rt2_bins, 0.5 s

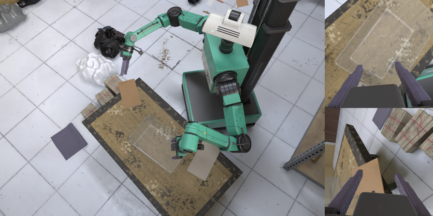R 602 -179 339, 34 68 -64, -17 -63 -76, 70. L 365 401 464, 25 -22 -94, -8 -98 20, 70. Camera 420 751 1618, -2 -45 -89, -99 12 -4

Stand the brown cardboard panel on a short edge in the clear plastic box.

0 131 142 114 189 107 102 32 55 176 109 155 132 158 32
